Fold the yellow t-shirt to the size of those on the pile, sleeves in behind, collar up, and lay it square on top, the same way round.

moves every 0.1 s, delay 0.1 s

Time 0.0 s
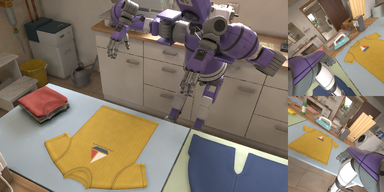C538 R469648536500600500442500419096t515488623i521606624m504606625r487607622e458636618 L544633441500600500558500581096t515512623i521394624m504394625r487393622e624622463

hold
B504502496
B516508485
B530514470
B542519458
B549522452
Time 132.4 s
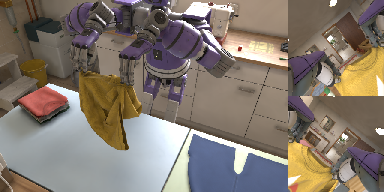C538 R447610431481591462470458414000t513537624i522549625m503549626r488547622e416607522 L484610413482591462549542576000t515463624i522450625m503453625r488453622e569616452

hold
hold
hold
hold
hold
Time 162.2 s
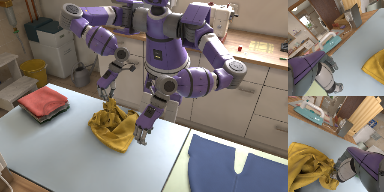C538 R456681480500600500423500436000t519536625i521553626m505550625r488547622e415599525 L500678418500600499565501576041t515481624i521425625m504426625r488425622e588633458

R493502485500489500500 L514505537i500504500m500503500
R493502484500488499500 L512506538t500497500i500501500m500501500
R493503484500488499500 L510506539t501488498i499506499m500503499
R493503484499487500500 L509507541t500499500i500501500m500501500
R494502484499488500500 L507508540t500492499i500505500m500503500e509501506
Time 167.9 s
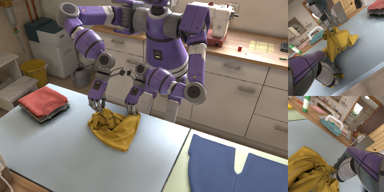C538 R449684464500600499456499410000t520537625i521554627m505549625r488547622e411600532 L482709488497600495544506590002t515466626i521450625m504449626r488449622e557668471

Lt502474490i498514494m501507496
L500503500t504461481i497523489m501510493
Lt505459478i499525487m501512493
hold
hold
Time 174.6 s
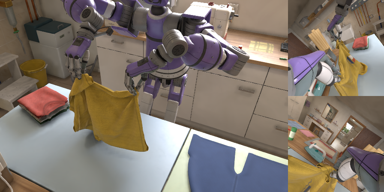C538 R438625445490597476463474411000t520538625i521554627m505549625r488547622e414576544 L490630429486599499599514507000t514461624i522449626m502452625r488453622e583615454

R500500500
hold
hold
hold
hold
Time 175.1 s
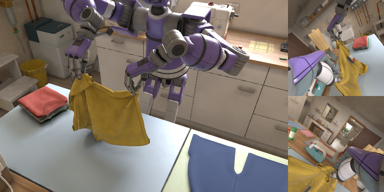C538 R438625445490597476463474411000t520538625i521554627m505549625r488547622e414576544 L490630429486599499599514507000t514461624i522449626m502452625r488453622e583615454

hold
hold
hold
hold
hold
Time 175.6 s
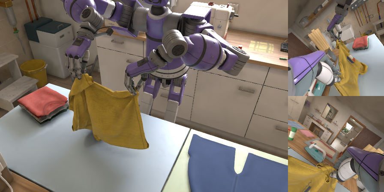C538 R438625445490597476463474411000t520538625i521554627m505549625r488547622e414576544 L490630429486599499599514507000t514461624i522449626m502452625r488453622e583615454

hold
hold
hold
hold
hold
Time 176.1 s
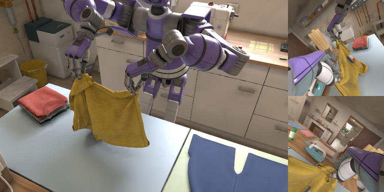C538 R438625445490597476463474411000t520538625i521554627m505549625r488547622e414576544 L490630429486599499599514507000t514461624i522449626m502452625r488453622e583615454

hold
hold
hold
hold
hold
hold
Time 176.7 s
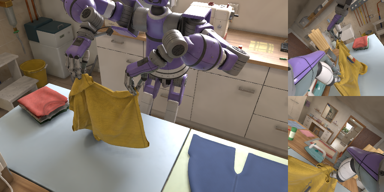C538 R438625445490597476463474411000t520538625i521554627m505549625r488547622e414576544 L490630429486599499599514507000t514461624i522449626m502452625r488453622e583615454

hold
R498499501t500536482i498475489m500491495
R495498502t499528487i499480491m499494496
R493498502t497522491i499483493m499495497
R491498502t497518493i500485494m499496498
R491497502t497515495i501486495m500497498
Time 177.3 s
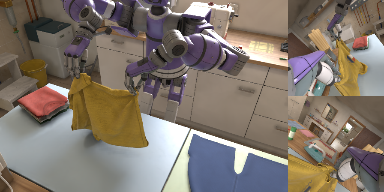C538 R436624445490597476463474411000t520538625i520555627m504550625r488547622e413577545 L490630429486599499599514507000t514461624i522449626m502452625r488453622e583615454

R491497503t496513496i498488496m500497499
R490497503t496512496
R490497503t496511497i498490497
R491497502e499498506
R491497502t497511497
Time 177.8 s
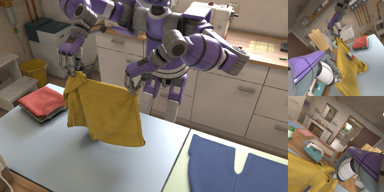C538 R431623447490597476463474411000t519537625i521554627m504550626r488547622e411578548 L490630429486599499599514507000t514461624i522449626m502452625r488453622e583615454

R492497502
R494498502t497511497
R497499501
hold
hold
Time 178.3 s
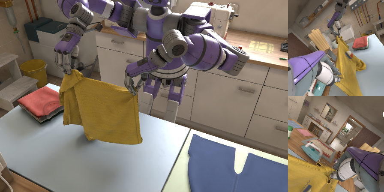C538 R428622448490597476463474411001t519536626i521553627m504550625r488547622e411578550 L490630429486599499599514507000t514461624i522449626m502452625r488453622e583615454

hold
hold
hold
hold
hold
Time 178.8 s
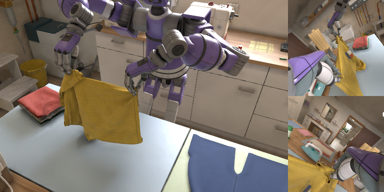C538 R428622448490597476463474411001t519536626i521553627m504550625r488547622e411578550 L490630429486599499599514507000t514461624i522449626m502452625r488453622e583615454

hold
hold
hold
R497499501
R495499501
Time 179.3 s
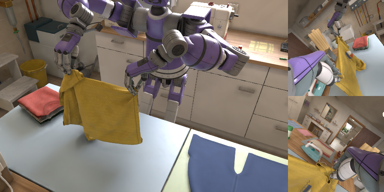C538 R428622448490597476463474411001t519536626i521553627m504550625r488547622e411578550 L490630429486599499599514507000t514461624i522449626m502452625r488453622e583615454

R493498502
R493498503
R492497503
R492497503
R491497503
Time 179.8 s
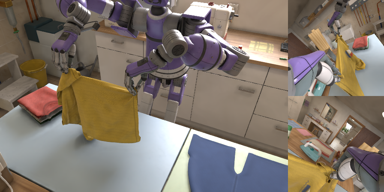C538 R425621449490597476463474411001t519536626i521553626m504550626r488547622e409578552 L490630429486599499599514507000t514461624i522449626m502452625r488453622e583615454

R492498503
R493498502
R494498502
R496499501
hold
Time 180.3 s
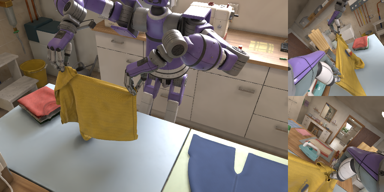C538 R421620450490597476463474411001t519536626i521553626m504550625r488547622e408579555 L490630429486599499599514507000t514461624i522449626m502452625r488453622e583615454

hold
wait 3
R498499501t497511497
Rt497510497i499493498
R497499501t497509497m500498499
R497499501
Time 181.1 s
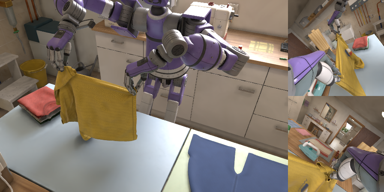C538 R421620450490597476463474411001t519536626i521553626m504550625r488547622e408579555 L490630429486599499599514506000t514460624i522449626m502452625r488453622e583615454

R496499501i500494498
hold
R497499501t497509498
R497499501
hold
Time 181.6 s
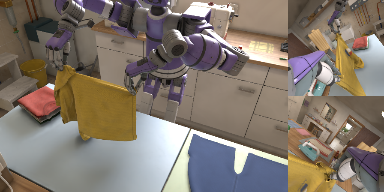C538 R420619450490597476463474411001t519535626i521551626m503550625r488547622e408580555 L490630429486599499599514506000t514460624i522449626m502452625r488453622e583615454

hold
hold
hold
hold
hold
